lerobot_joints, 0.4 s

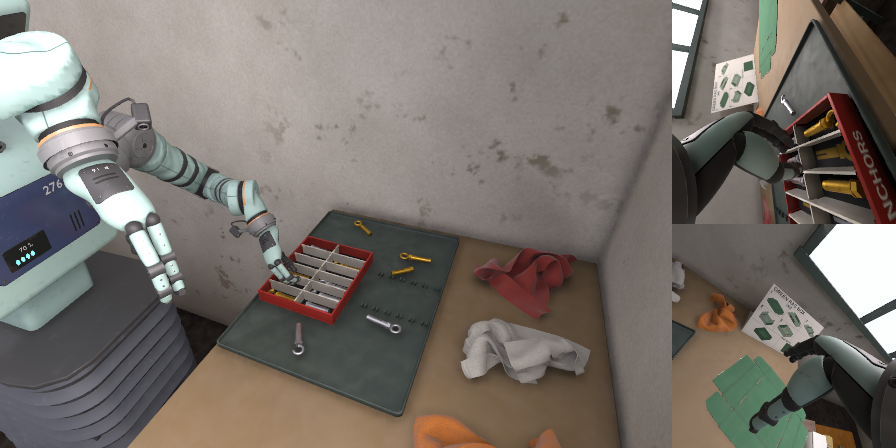R joints 140 57 -97 115 -119 109 -107, 436 -98 1183, 0 0 -100, 89 -45 0, 81, tips 13 -10 103, 18 89 104, 3 90 105. L joints -2 47 -8 137 56 -72 -14, 395 259 864, 49 26 -83, -48 88 -1, 23, tips 13 -22 105, 20 -57 105, 6 -57 106. Torso joints 242. Camera 734 -326 1439, -30 77 -56, 94 34 -4
{"right_j1.pos": 139.6, "right_j2.pos": 57.1, "right_j3.pos": -96.6, "right_j4.pos": 114.9, "right_j5.pos": -118.5, "right_j6.pos": 108.5, "right_j7.pos": -107.2, "right_grip.pos": 100, "right_thumb_x.pos": 12.6, "right_thumb_y.pos": -10.3, "right_thumb_z.pos": 103.3, "right_index_x.pos": 17.8, "right_index_y.pos": 89.0, "right_index_z.pos": 104.3, "right_middle_x.pos": 3.4, "right_middle_y.pos": 89.6, "right_middle_z.pos": 105.3, "left_j1.pos": -2.0, "left_j2.pos": 46.5, "left_j3.pos": -7.6, "left_j4.pos": 136.8, "left_j5.pos": 55.8, "left_j6.pos": -72.1, "left_j7.pos": -13.9, "left_grip.pos": 28, "left_thumb_x.pos": 12.8, "left_thumb_y.pos": -21.6, "left_thumb_z.pos": 104.7, "left_index_x.pos": 20.3, "left_index_y.pos": -56.7, "left_index_z.pos": 105.2, "left_middle_x.pos": 5.7, "left_middle_y.pos": -57.2, "left_middle_z.pos": 105.5, "t1.pos": 242.3}

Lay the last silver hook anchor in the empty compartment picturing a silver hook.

{"right_j1.pos": 139.6, "right_j2.pos": 57.1, "right_j3.pos": -96.6, "right_j4.pos": 115.0, "right_j5.pos": -118.5, "right_j6.pos": 108.5, "right_j7.pos": -107.1, "right_grip.pos": 100, "right_thumb_x.pos": 12.6, "right_thumb_y.pos": -10.3, "right_thumb_z.pos": 103.3, "right_index_x.pos": 17.8, "right_index_y.pos": 89.0, "right_index_z.pos": 104.3, "right_middle_x.pos": 3.4, "right_middle_y.pos": 89.6, "right_middle_z.pos": 105.3, "left_j1.pos": 11.9, "left_j2.pos": 22.5, "left_j3.pos": -14.1, "left_j4.pos": 133.6, "left_j5.pos": 44.2, "left_j6.pos": -112.6, "left_j7.pos": 33.5, "left_grip.pos": 28, "left_thumb_x.pos": 12.7, "left_thumb_y.pos": -21.6, "left_thumb_z.pos": 104.7, "left_index_x.pos": 20.3, "left_index_y.pos": -56.7, "left_index_z.pos": 105.3, "left_middle_x.pos": 5.8, "left_middle_y.pos": -57.2, "left_middle_z.pos": 105.5, "t1.pos": 242.8}
